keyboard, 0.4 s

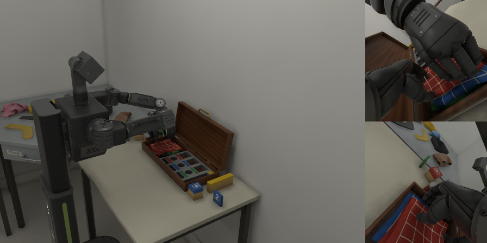R -151 971 1816, 5 100 -7, -55 9 83, 33, tips 13 17 104, 18 62 106, 3 62 105, -10 62 103, -23 64 92. L -77 972 1864, 5 100 -7, -54 8 83, 33, tips 12 -17 104, 18 -62 105, 3 -62 105, -10 -63 102, -23 -64 92. Base. Camera 1048, 1 42 91, 100 -2 0

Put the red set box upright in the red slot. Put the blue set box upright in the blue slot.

R> r20 s26 i2 e8 j1 z4 thumb 0 -1 0 index 0 2 0 middle 0 2 0 ring 0 2 -1 little 0 1 0 L> a18 r21 w6 q6 z4 thumb 1 2 0 index 0 -3 0 middle 0 -2 0 ring 0 -1 0 little 0 -2 0
